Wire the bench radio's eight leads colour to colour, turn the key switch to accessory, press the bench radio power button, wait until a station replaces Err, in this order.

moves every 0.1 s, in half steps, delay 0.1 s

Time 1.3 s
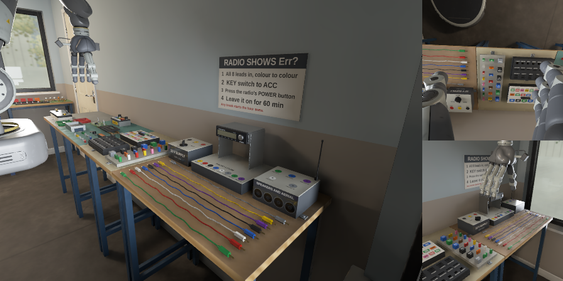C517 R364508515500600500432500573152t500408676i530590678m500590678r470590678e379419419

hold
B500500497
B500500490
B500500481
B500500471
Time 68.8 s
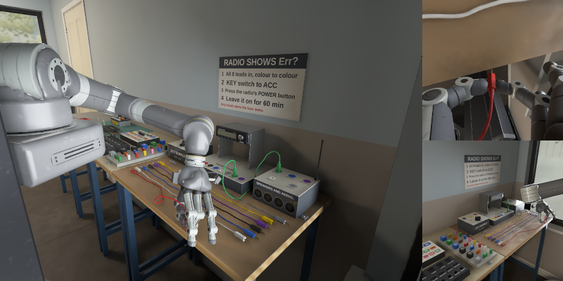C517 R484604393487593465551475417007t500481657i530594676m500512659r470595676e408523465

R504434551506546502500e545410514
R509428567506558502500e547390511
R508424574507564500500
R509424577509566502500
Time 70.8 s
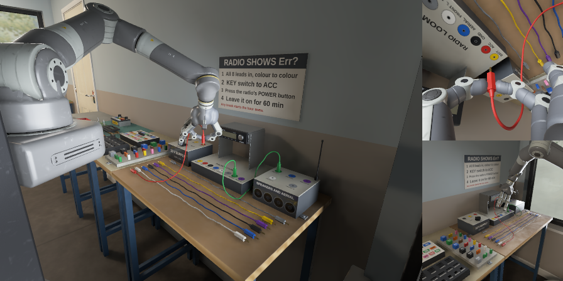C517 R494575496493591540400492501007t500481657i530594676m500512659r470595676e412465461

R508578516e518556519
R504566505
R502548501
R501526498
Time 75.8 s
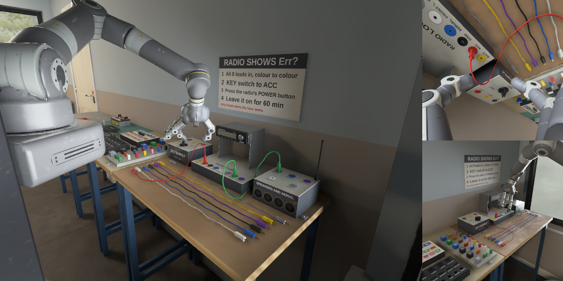C517 R478568491491593535401495489064t500455670i530622659m500543672r470620661e396459457

R378512518483466489500t500501500i500503497e389512480
R378516515483464489500t500501499e391516475
R380522502483466489500i500504496e399518468
R384530487484466491500e402522463
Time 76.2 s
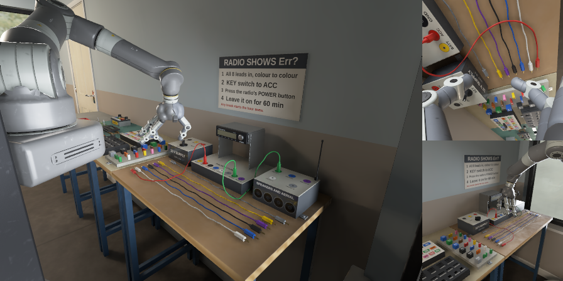C517 R451571493492598520407500464064t500455670i530622660m500543672r470624657e371462451

R389538473484468491500e403526459
R393542466484470491500e405530453
R394546464486470492500e413530449
R397552469488472493500e425530450
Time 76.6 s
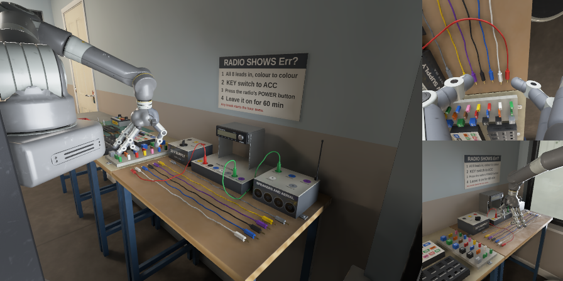C517 R429579487496599509417502445064t500456670i530622660m500543672r470624657e355467443

R412564490488476493500e441542465
R429572514491482496500e461554485
R448572531494488498500
R468562536497494500500
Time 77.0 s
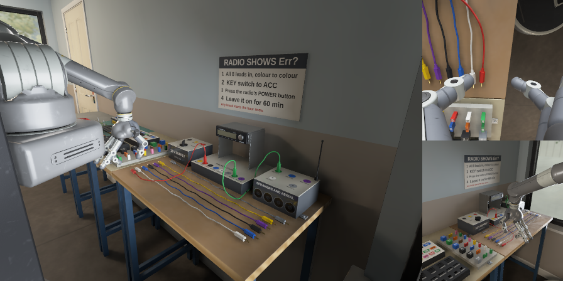C517 R410596487500600500428500431064t500456670i530622660m500543672r470624657e340479436

R484536521500498500500
R495512506
hold
hold
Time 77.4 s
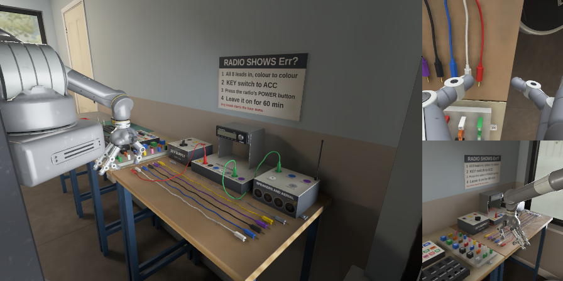C517 R408601490501600500428500430064t500456670i530622660m500543672r470624657e340482437

hold
hold
R485510516500506500500
R470522530500512500500
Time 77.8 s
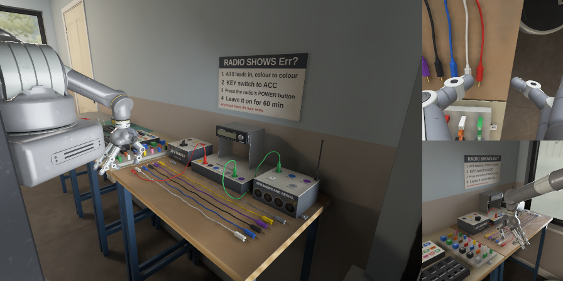C517 R408601490500600500428500431064t500456670i530622660m500543672r470624657e340482437

R468528531499512502500
R477530523500510500500
R489528511
R494522501e496518499
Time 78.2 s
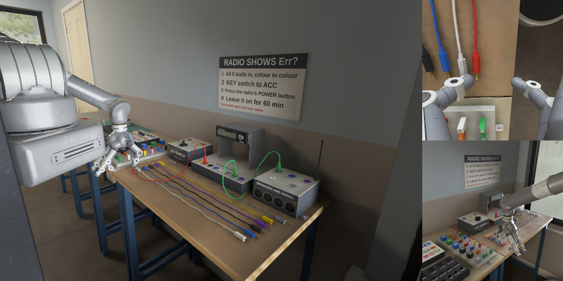C517 R401608497500600500422500437063t500456670i530622660m500543672r470624657e341487438

R494512491500496500500e494512495
R491504483500492500500e490504490
R489500479502490501500e485494483
R491500478502492501500t500499501e487494485
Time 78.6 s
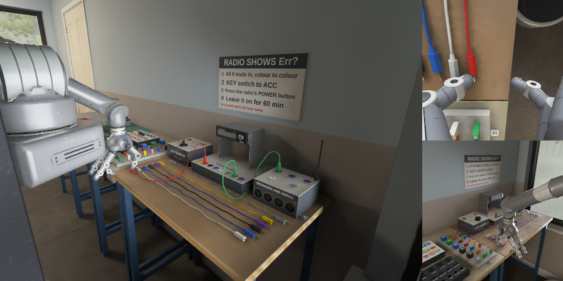C517 R400610494500600500425500434064t500456670i530622660m500543672r470624657e339488437

R497498490499494502500
R506496502
R506496505
Rt500501500
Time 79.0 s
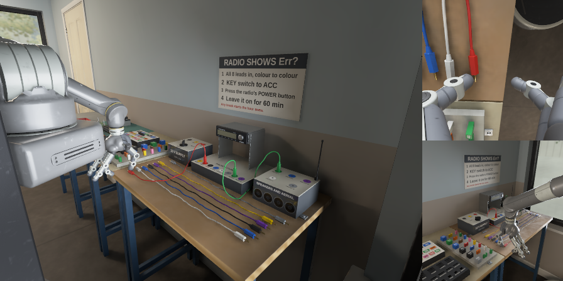C517 R400609493500600500427500432065t500454670i530622660m500543672r470624657e339487436

hold
hold
R504484498
R509472494500498500500
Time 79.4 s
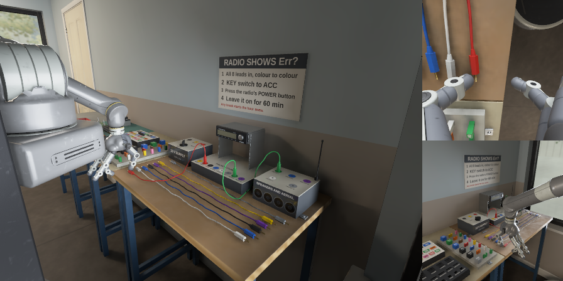C517 R400609493500600500427500432064t500455670i530622660m500543672r470624657e339487436

R523480483500492500500
R536498472500490500500
R531514479500492500500e504514508
R516524489
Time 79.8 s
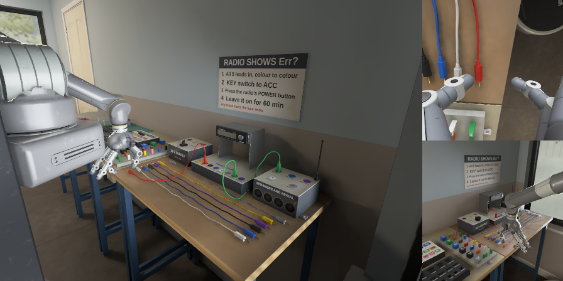C517 R406606488499600500431500427064t500455670i530622660m500543672r470624657e340485437

R503522492500498500500
R498514493500496500500
R491506483501492498500
R482502471500488500500
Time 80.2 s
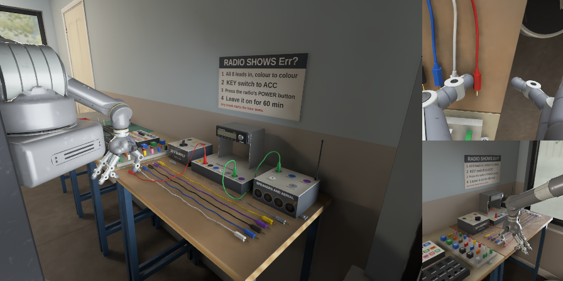C517 R406609486500600501434501425065t500455670i530622660m500543672r470624657e338487436

R477502467497486500500t500501499
R479502469498486499500
R480500470500488500500e478502473
R484498475499488502500
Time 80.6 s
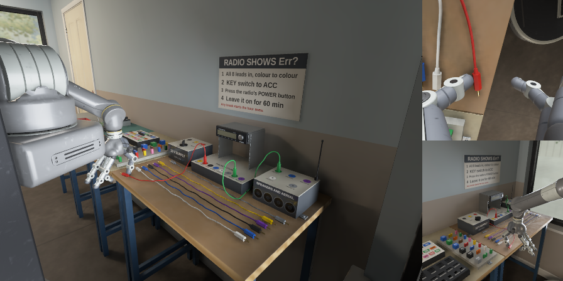C517 R401610479500600500442501418064t500455670i530622660m500543672r470624657e333487430

R494498491
R504496505
R505496506500500500500
hold
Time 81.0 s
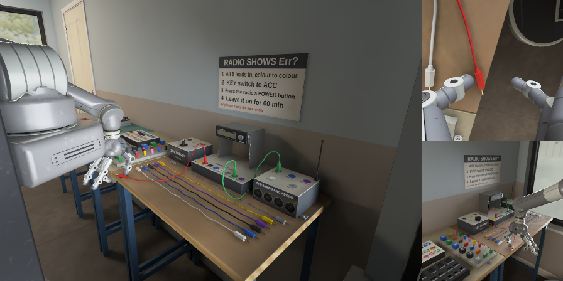C517 R401609479500600500445500417064t500455669i530622660m500543672r470624657e333487430

hold
R506500502500490500500t500505496i500503497m500492488
R512502501500482500500t500512489m500488488
R512502501500478500500t500511489m500489490
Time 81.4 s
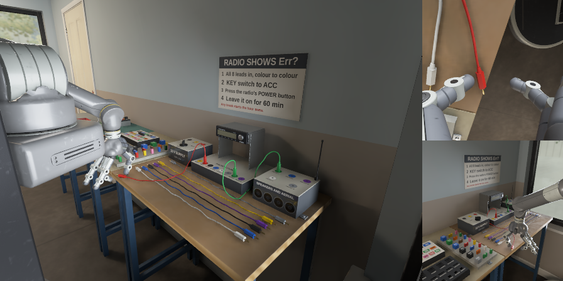C517 R402609479500600500450500414055t500458668i530622660m500537666r470624657e333487430

R509500502500480500500t500508492m500490497
R506502505500484500500m500489499
R505508504500488500500t500502499m500489500
R504510505t500502501m500495500
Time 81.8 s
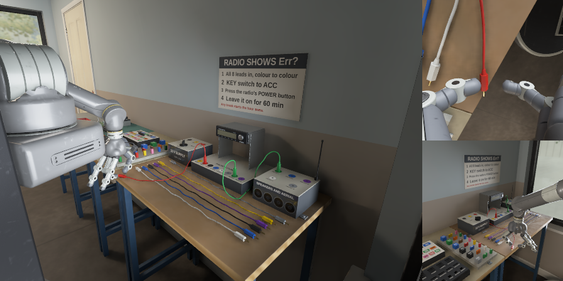C517 R403610480500600500463500407030t500469656i530621660m500522660r470624657e334489431

R502508504500498500500t500504502m500496500
R502508504t500506501
R504508505
R502506507t500505500
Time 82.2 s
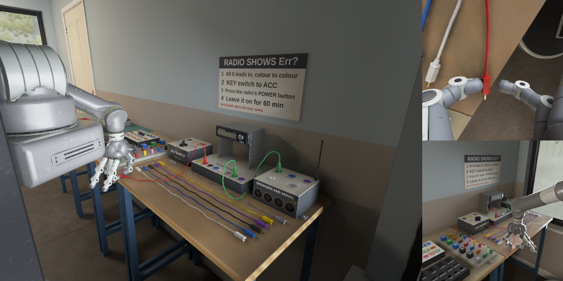C517 R404612480500600500464500407022t500473658i530621660m500519660r470624657e335490432

R501506506t500505500
R502504504
R502502501t500502498i500503498m500495498r500498502e498510499
Ri500501499r500495504e497508498
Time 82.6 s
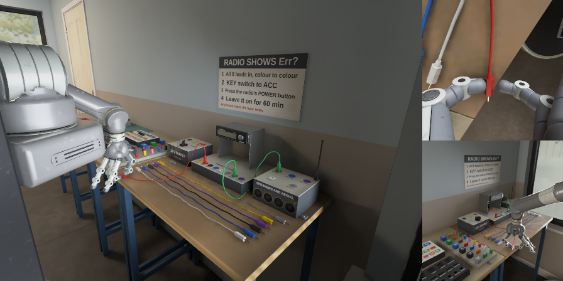C517 R404613482500600500464500407016t500478658i530621660m500518660r470624657e335492433

Rt500501499i500499501m500494498r500493506
R500500497t500501501i500503498m500503501r500502498
hold
R498498496m500505502
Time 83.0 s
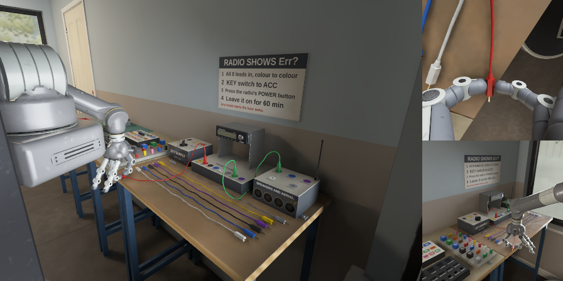C517 R404613481500600500464500407013t500479657i530623658m500515659r470621660e335492433

R498500493503500500500
R498502493510500497500
R495504494518500493500
R495506494524500491500t500501500
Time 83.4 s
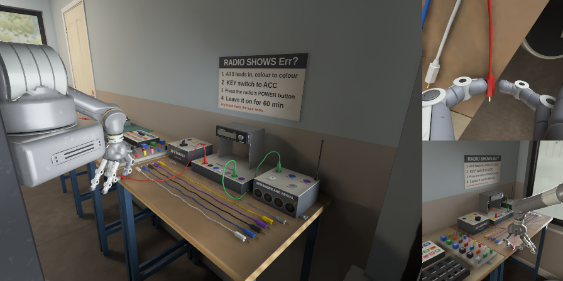C517 R404613481502600505464505407016t500479658i530623658m500518660r470624657e333492431

R496508495530500487500
R498510496534500486500e453544426
R500510497535500487500t500501501e454554422
R500508497529500489500
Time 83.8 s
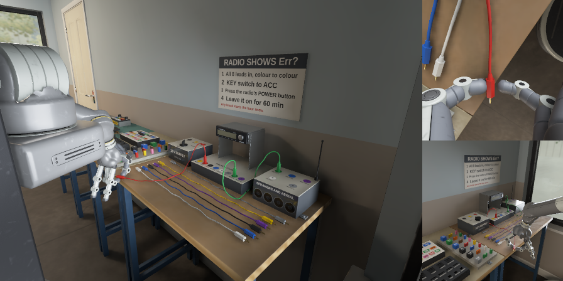C517 R403614480512594531466533412016t500479657i530623658m500518660r470625657e322500414

R501506498519500492500
hold
R501506498503500500500
hold
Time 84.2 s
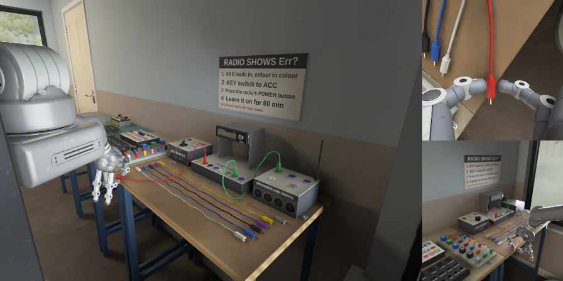C517 R403614481515591539467542416015t500480658i530623658m500518660r470625657e319504408

R500504500
Rt500500501m500496500
R501504498t500499500m500495500
R502504497m500495500
Rt500501499i500501499m500498498r500499501
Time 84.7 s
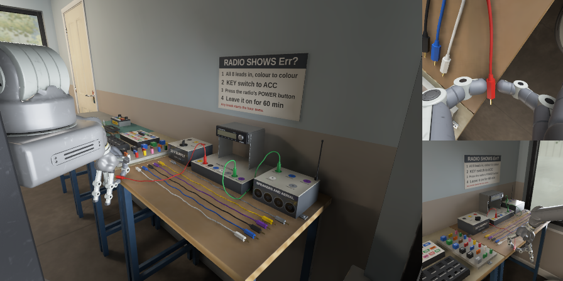C517 R403615480515590540467543416014t500479658i530623658m500516661r470625657e319505407

Rt500505498i500498502m500495497r500495505
R503494500t500507497i500494505m500492495r500493506
R501484496497504500500i500491507r500493506
R503480490492518504500t500505499i500491507m500491496r500492506
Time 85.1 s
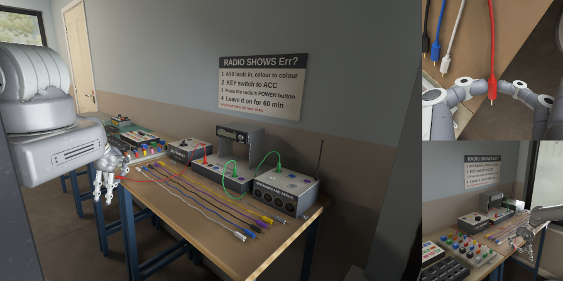C517 R403613480516591539466542416009t500482656i530616664m500514659r470618662e319503407

R505482484487534507500i500494505r500492506e519424535
R509486479480550510500i500497502m500493497r500492506e531410549
R509488474476560512500m500492496r500492505e545408560
R512488474476562512500t500504498i500498501r500492505e554416564
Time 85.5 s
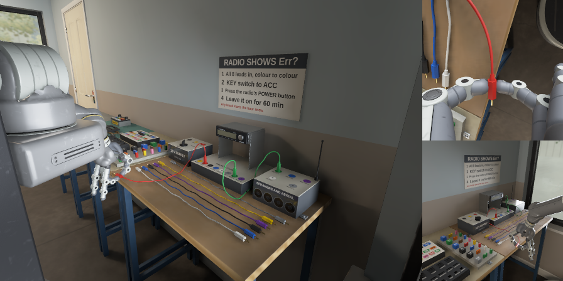C517 R405610475519595523440530425008t500482657i530609670m500514659r470611668e323490414

R512490474476560512500t500505498i500497502m500491496r500494504e561428565
R512490474474562511500i500497502r500493504e571436569
R515490471473564512500i500497502r500496502e569456565
R517494468473566512500e561484562
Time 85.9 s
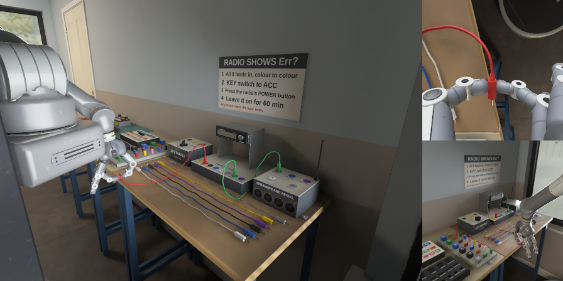C517 R408608468513599494408510463008t500482657i530606672m500514660r470601674e339471431

R518504461472566514500r500498501e560504563
R517512455473566515500
R518518451473566515500r500497501
R518520451473564515500
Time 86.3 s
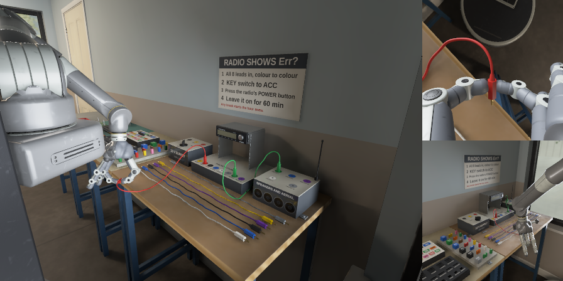C517 R410609459497597475400499506008t500483657i530605672m500514660r470599675e349472441

R517522455475562513500
R515524471479556511500r500497501
R513524490483544509500
R508516499490526507500
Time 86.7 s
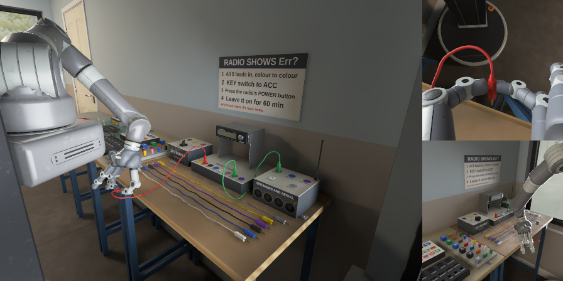C517 R413614451475590464413495549008t500483657i530605672m500514660r470596676e368475455

R503506500495510504500
Rt500504498m500493497e497506500
Rt500502499m500496498
Ri500502498m500497499r500503499
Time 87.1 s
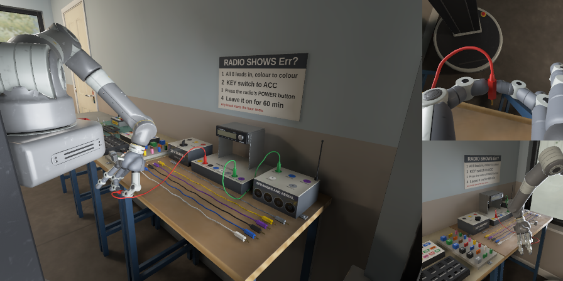C517 R414616451470588463417495556008t500482657i530605672m500514660r470595676e375478458

Ri500503498r500505498
Ri500502498m500496498r500505498
R503502502499500502500i500499500r500504498
R508504509491500506500
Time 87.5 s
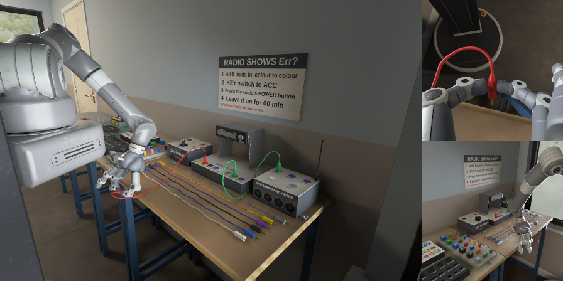C517 R414616451470588463417495556009t500482657i530606671m500514660r470600674e375479459

R513500515490500507500i500497501
R512490514502502504500
R507482510516504499500
R508480509521504496500
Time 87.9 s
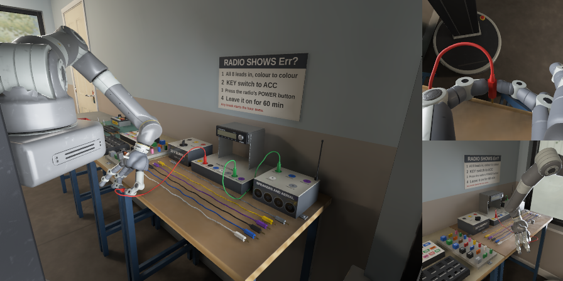C517 R416614454467587464418492557009t500482657i530603672m500514660r470602673e379478460

R510482513521504496500
R511484516521504496500
R510486513521504496500
R511488511521502496500
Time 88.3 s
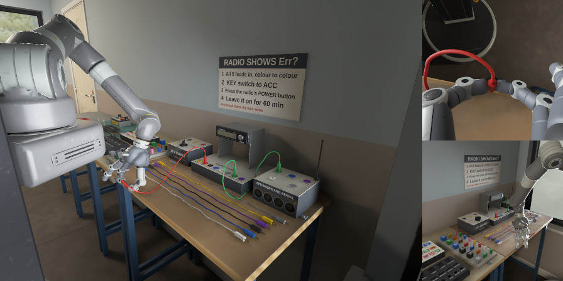C517 R418611457468592478419486558009t500482657i530603672m500514660r470602673e378472458

R515492514521502496500
R515496514520502497500
R511498511521502499500e506490499
R509500512522502497500
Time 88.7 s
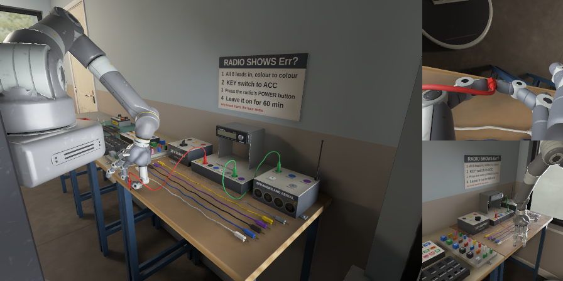C517 R421610460470595493420479556009t500482657i530603672m500514660r470602673e380467457

R508500509520502497500
R507498508511502499500
R505490504
R503476500501500498500
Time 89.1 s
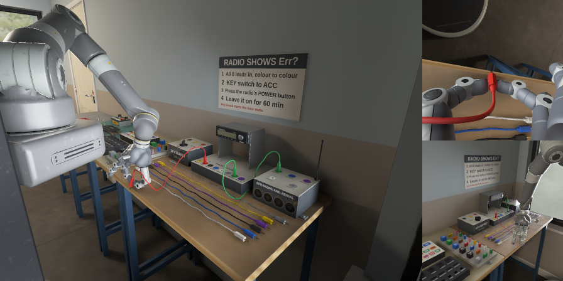C517 R423609462472596504420474555008t500482657i530603672m500514660r470602673e381465456

R510458503
R529436512502498494500
R550418520504498491500i500499501e494448468
R559406525507498490500t500503499m500495498e497448468
